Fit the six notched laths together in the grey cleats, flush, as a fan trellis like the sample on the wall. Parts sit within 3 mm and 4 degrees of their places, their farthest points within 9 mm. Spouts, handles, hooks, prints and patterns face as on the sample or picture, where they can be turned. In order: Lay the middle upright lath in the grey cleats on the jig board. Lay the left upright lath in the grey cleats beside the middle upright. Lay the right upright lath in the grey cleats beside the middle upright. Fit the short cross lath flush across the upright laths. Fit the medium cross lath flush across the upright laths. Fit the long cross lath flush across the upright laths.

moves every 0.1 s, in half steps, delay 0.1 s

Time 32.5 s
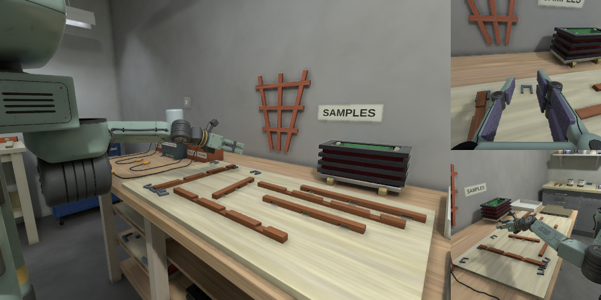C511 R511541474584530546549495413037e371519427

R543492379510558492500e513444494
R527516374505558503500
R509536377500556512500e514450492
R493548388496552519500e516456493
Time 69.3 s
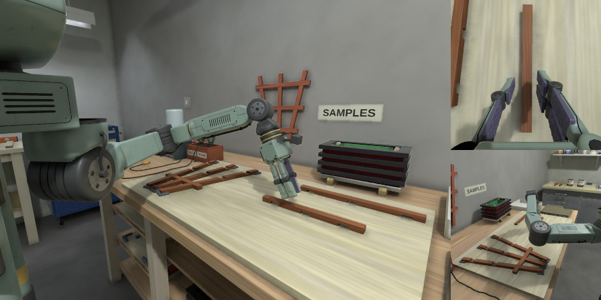C511 R546560400532590470431500427037e443529444

R500532500
R499518502
R500508500
hold
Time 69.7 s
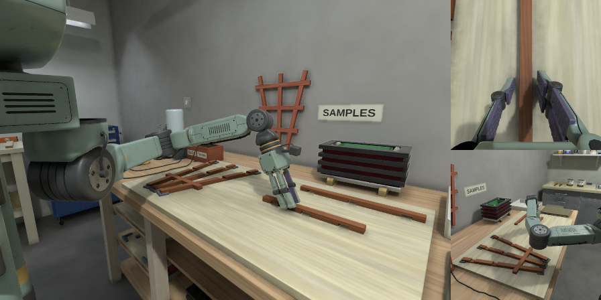C511 R545567399532590469431500428037e442532444

hold
hold
R500500500500500500463
hold
hold
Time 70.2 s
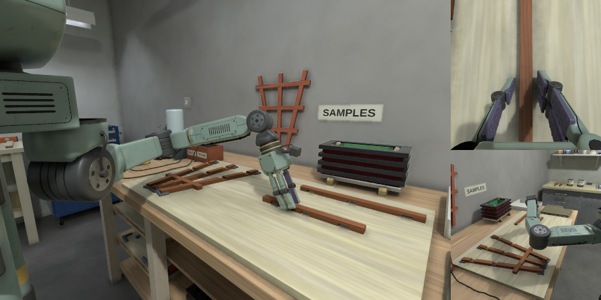C511 R546567399532590469431500428037e442532444

hold
hold
hold
hold
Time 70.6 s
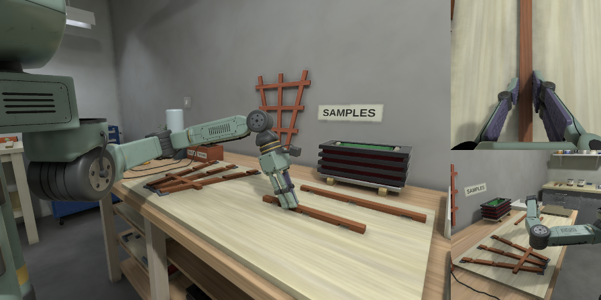C511 R546567399532590470431500428022e442532444

hold
hold
hold
R500482500
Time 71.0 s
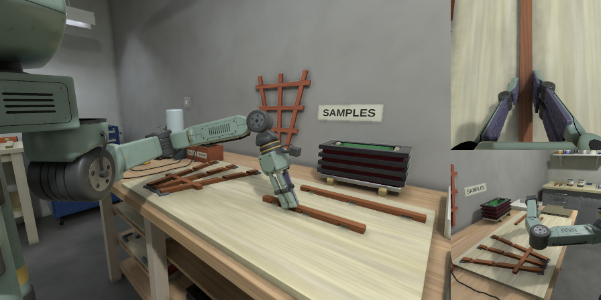C511 R546567399532590470431500428021e442532444

R499464502e504492500
R487454513e492488502
R472458530
R455470552
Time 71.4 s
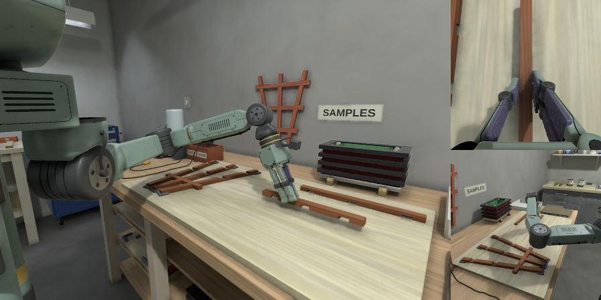C511 R545561400532590470431500428021e442531444

R444480566
R432492578
R424496587
R423500589
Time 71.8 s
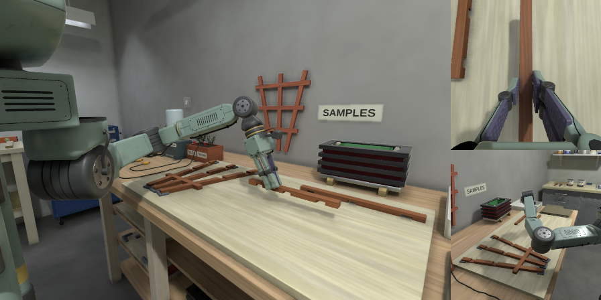C511 R534557413532590469431500428021e429531446

R422502591
R419502591
R419500591
R419500591499502502500
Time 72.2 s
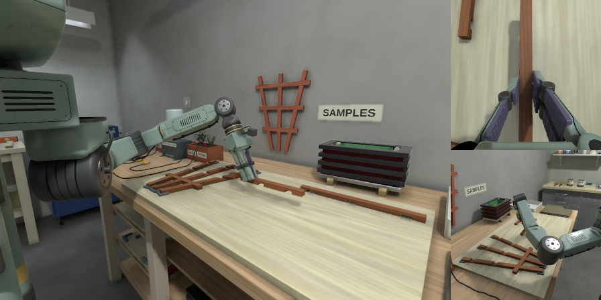C511 R518557432532589469431500428021e413534445

R422500591
R422500591
R422500591502500501500
R420500590
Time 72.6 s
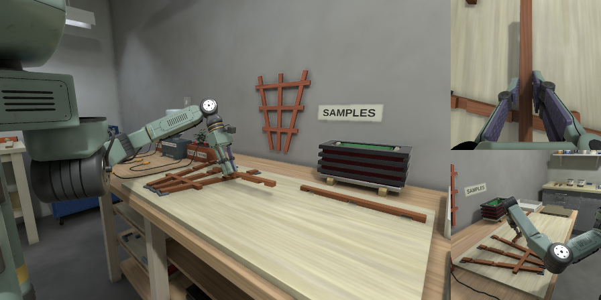C511 R501557450532589468430499428021e402535443

R423500589e468484490
R422500591e472472492
R422502591e476468493
R425508586502502501500e484462492
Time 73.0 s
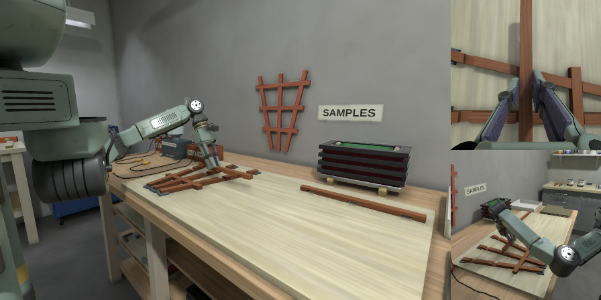C511 R485557469532589468430500428021e395533441

R431510580e490468497
R442518565
R460520546
R477524526
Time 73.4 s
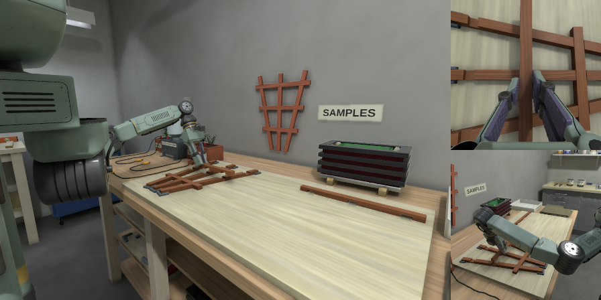C511 R471558485532589468429500429021e393527440

R491514511
R499508502
hold
hold
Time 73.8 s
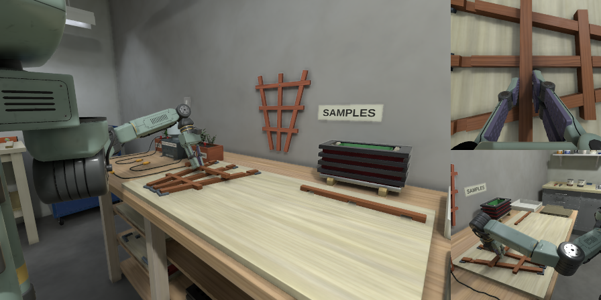C511 R468562489531590469429500429021e393529440

hold
R501502498
R501504498
R501510498
R501514498
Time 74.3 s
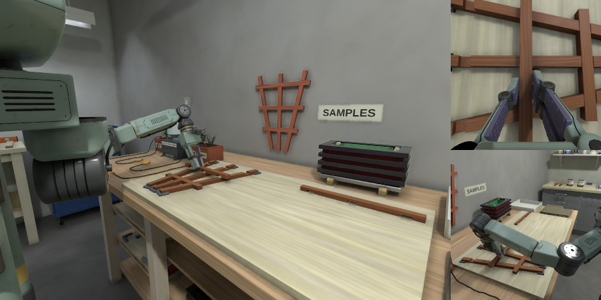C511 R468563489531590469429500429021e393529440

R500516500
R500518500
R499526502
R499538502
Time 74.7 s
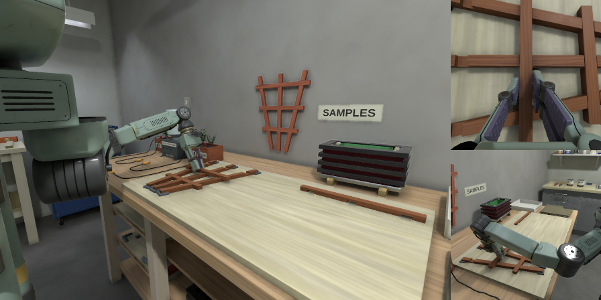C511 R468565488532590469429500429021e393530440

R502542501
R502536501
R502522501
R502506501
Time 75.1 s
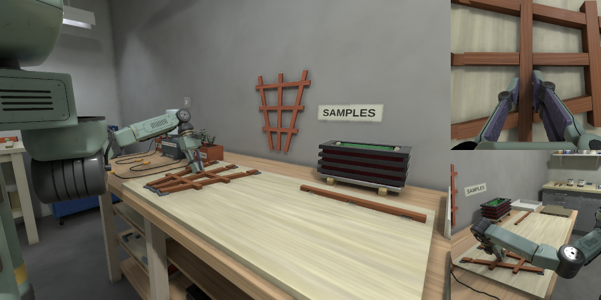C511 R468567488532589469430500429021e393532440

R502502501
hold
hold
R501502498501500503516
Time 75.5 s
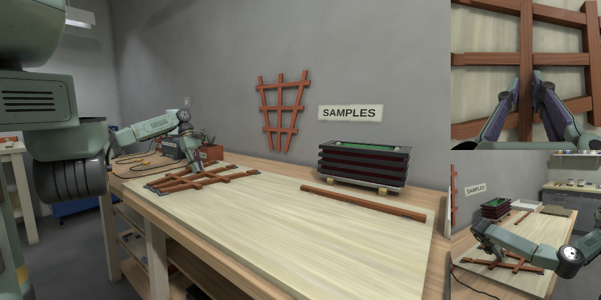C511 R468567489532589469430500429021e392532440

hold
hold
R500502500500500500500
hold
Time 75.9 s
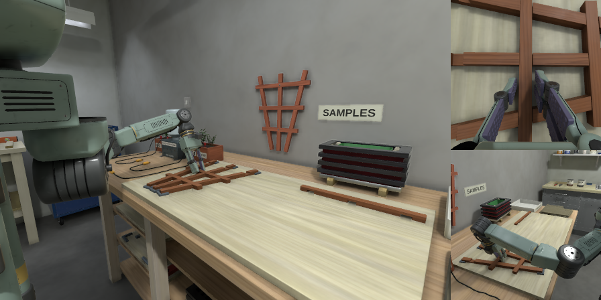C511 R468567488531590469430500429035e392532440

hold
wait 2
R500480500
R503458499
R515442490
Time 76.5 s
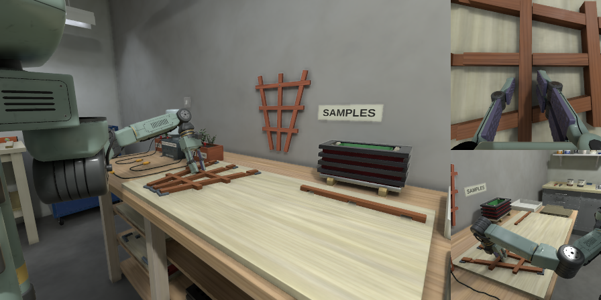C511 R468566488531590468430500429037e393531440

R531442479
R553456467
R571470456
R584486446
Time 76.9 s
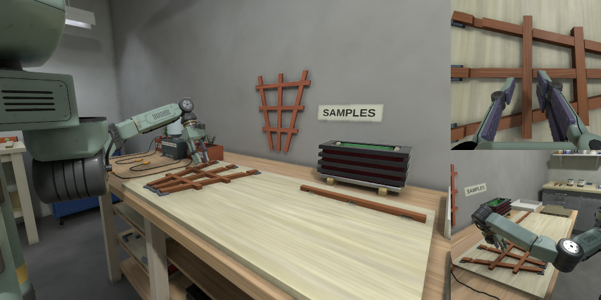C511 R474555485531590469430500429037e395526441

R589496442
R592500441
R596500439499500497500
R594500437
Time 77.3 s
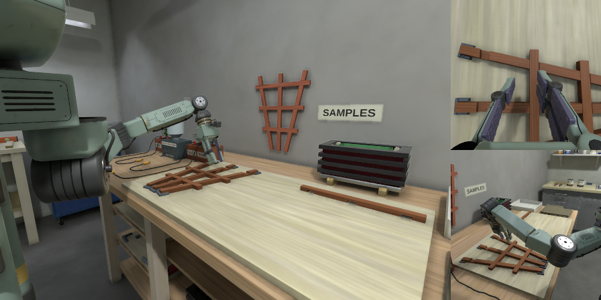C511 R492553473531590469430500429037e402525443

R593500439
R593500439
R596500439498500499500
R593500439
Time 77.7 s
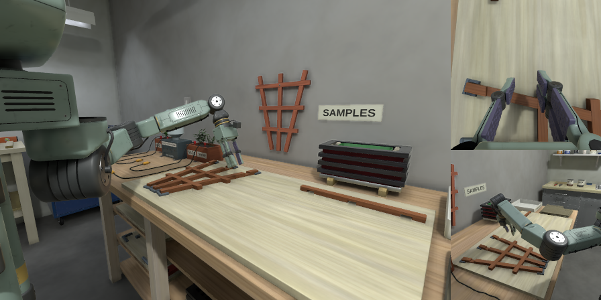C511 R511553460532590469430500429037e412524445

R592500441
R592500441
R593500439
R593500439
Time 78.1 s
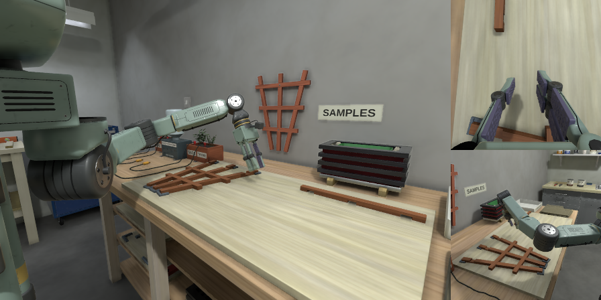C511 R530553448531589468429499429037e427523446

R593498439
R596498439499500497500
R593500439
R593502439
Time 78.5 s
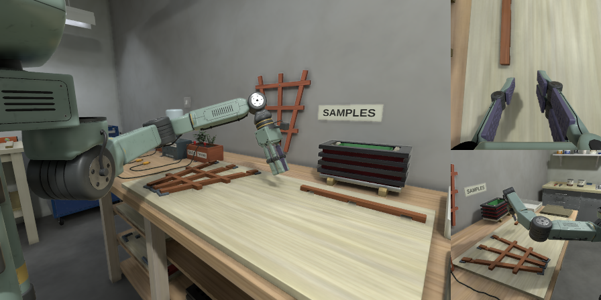C511 R550553435532589468429499429037e443521444

R594500437
R593500439
R596498439
R592500441
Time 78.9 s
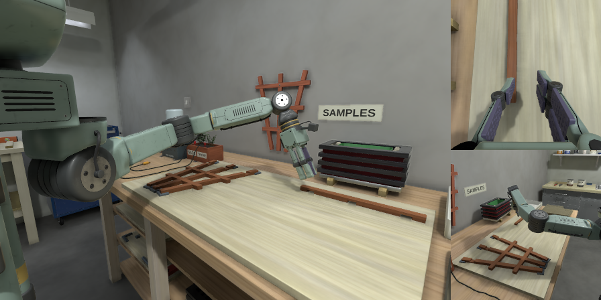C511 R569553422532589467429499429037e462520437

R593500439499498497500
R594502437
R592504441
R579508450501500498500
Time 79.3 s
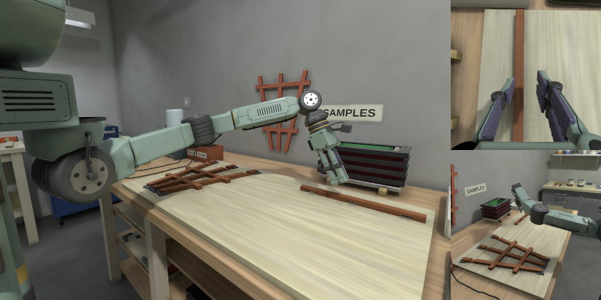C511 R588553409532589467430499429037e480518426

R565512458
R545512471
R529512483
hold
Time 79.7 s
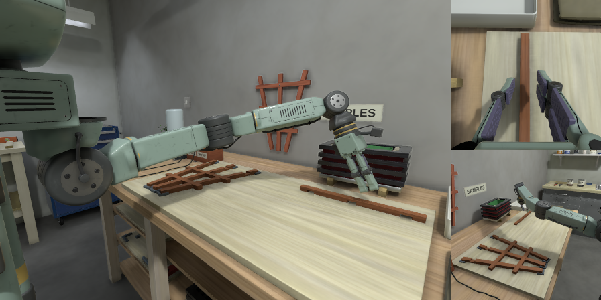C511 R602555400532589467430499429037e493518413

hold
R499500502
R500500500
R500504500
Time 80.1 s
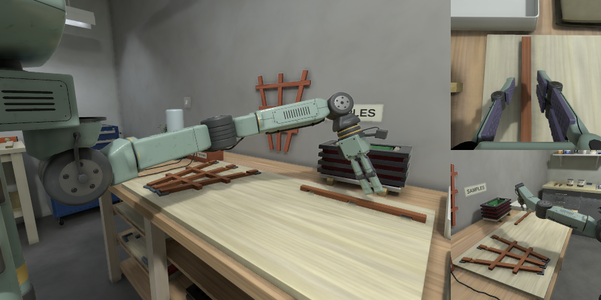C511 R603556399533589467430500429037e495519412

R500518500
R500536500
R500546500
R500542500
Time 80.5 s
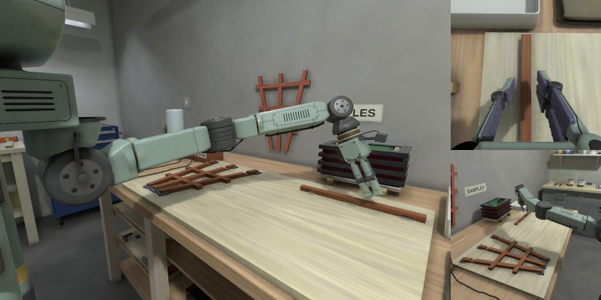C511 R603560399533589467430500429037e494521413

R500532500
R501518498
R500508500
hold
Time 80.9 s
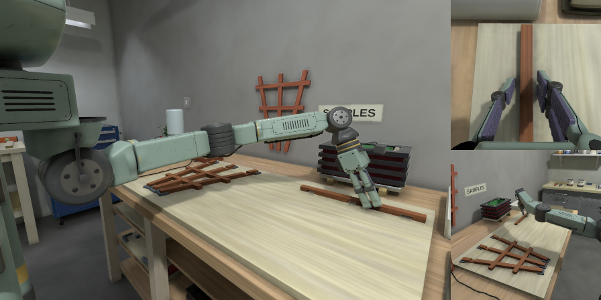C511 R604567399533589467430500429037e494524414

hold
hold
R500500500500500500463
hold
hold
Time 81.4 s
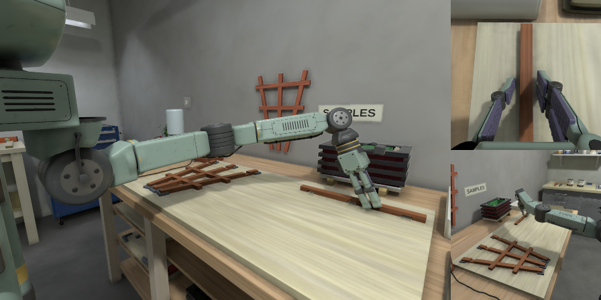C511 R604567399533589467430500429036e494524414

hold
hold
hold
hold
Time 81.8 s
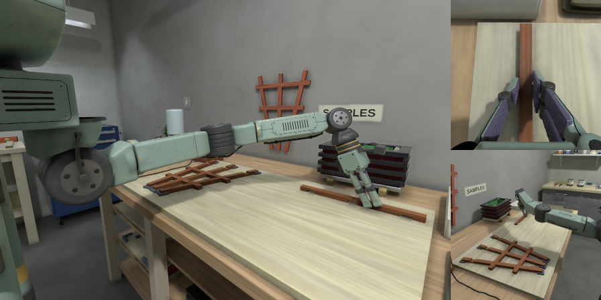C511 R604567399533589467430500429021e494524414

hold
hold
hold
R500482500
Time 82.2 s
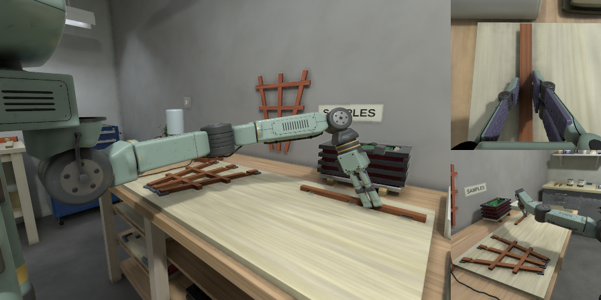C511 R604567399533589467430500429021e494524414

R499464502
R491452506500494500500
R483456516500486500500
R472468527500478500500
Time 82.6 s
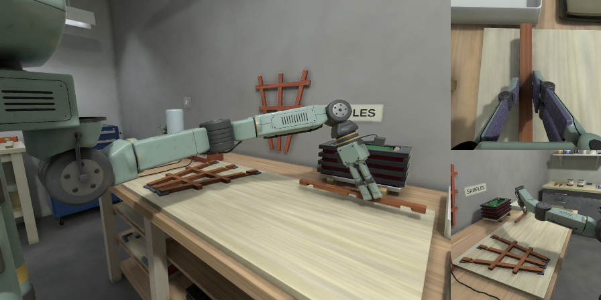C511 R603560400534589468432500427021e493521414

R462478536500472500500
R454490542500466500500
R450496547498460499500
R447500550497458501500
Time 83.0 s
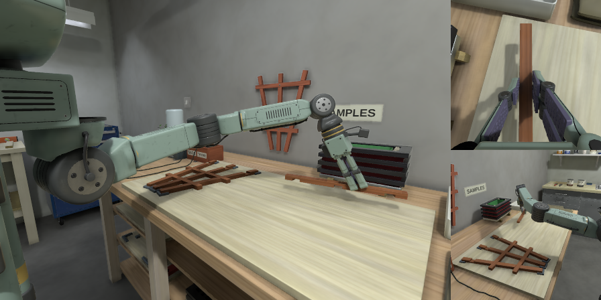C511 R595556408540589477449501414021e483518424

R447500550499460502500e432474539
R448500548499462502500
R448500551500460500500
R448500551500458500500
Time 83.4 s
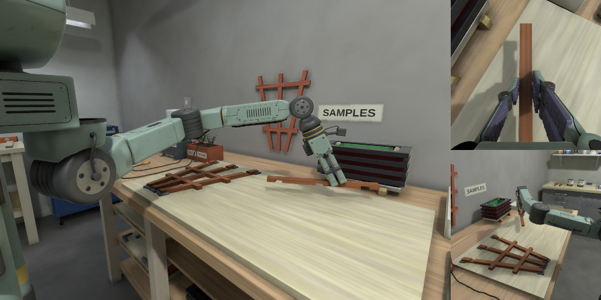C511 R584557418545588488476500403021e468514433

R447500550499458502500
R447500550501460503500
R449498549499462502500
R448500551500460500500
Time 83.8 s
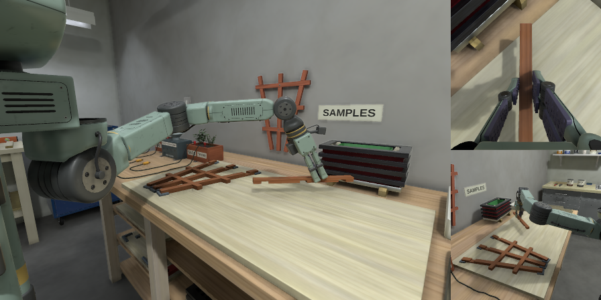C511 R573556428547588502505500400021e456508437

R447500550500458500500
R447500550501458503500
R449500549501460503500
R449500549500460500500e465500507
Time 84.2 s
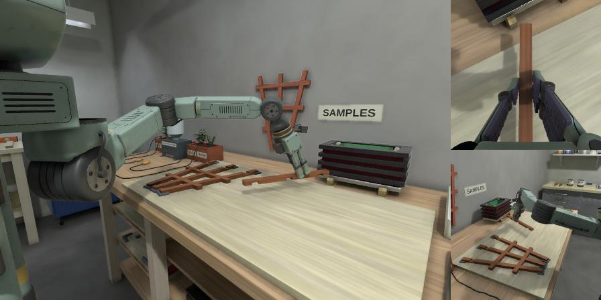C511 R562556438544589515534500406021e447503438

R447500550500460500500e463510511
R449500549500460500500
R449500549500460500500
R449500549499460502500e475506506
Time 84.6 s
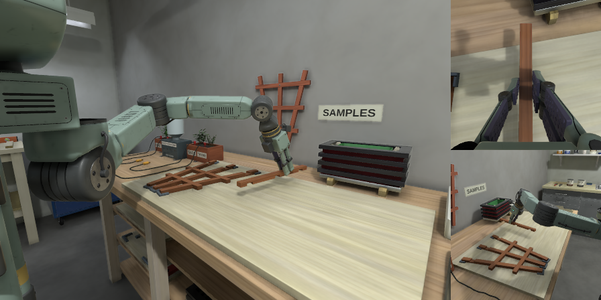C511 R552557449538588527559500419021e439502440

R448500551499460502500e476516509
R447500552499458502500e478508505
R448500548502460501500
R448500548502458501500
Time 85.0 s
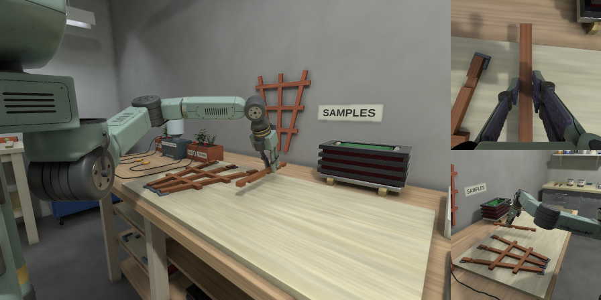C511 R541557459528589536580499439021e434503441

R448500551502458501500
R448500551500460500500e486500501
R449500549500460500500e486520508
R447500550500458500500e490522508
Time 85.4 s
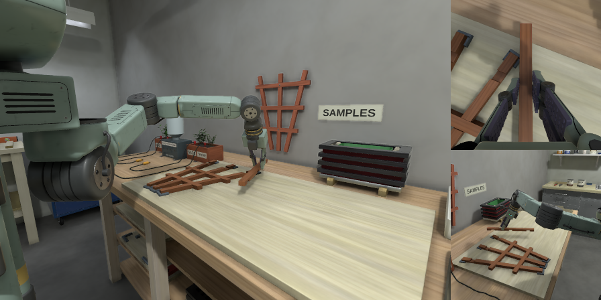C511 R531557469516589543594500465021e431501441

R448500551499458502500
R448500551499460502500
R449500549500460500500
R449500549502460501500
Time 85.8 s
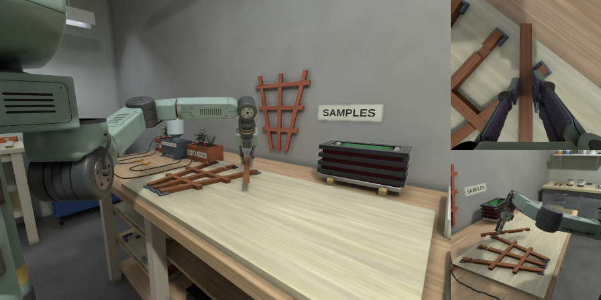C511 R520557479503589546600500493021e429504442

R447500550502460501500
R449500549500460500500
R449500549500460500500
R449500549500460500500
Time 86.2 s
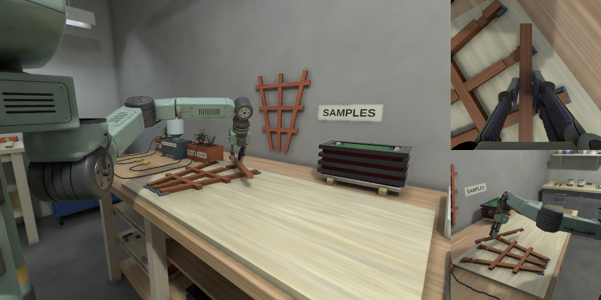C511 R509557490490589545598500522021e428504441

R449500549502460501500
R450500547502460501500
R450500547500460500500
R452506545500462500500
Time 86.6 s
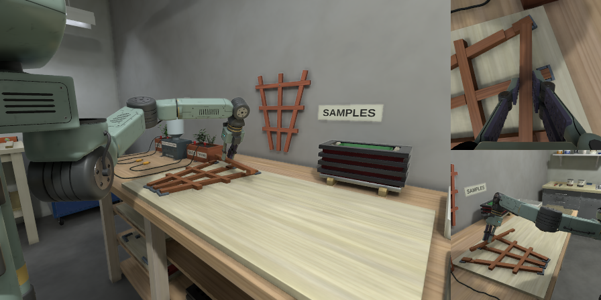C511 R499557500477589540587500549021e429504442

R455512543500464500500
R466520533502472501500e515508502
R476522525502478501500e513506501
R486516515
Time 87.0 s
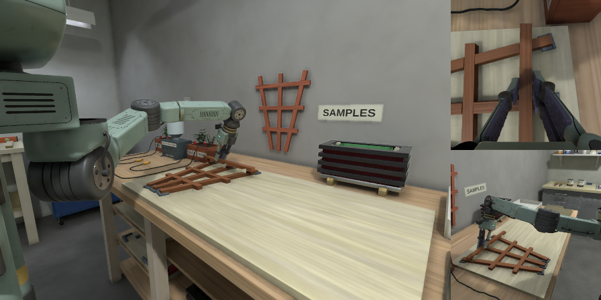C511 R491560508468589534573501568021e431506442

R493512508500496500500
hold
hold
hold
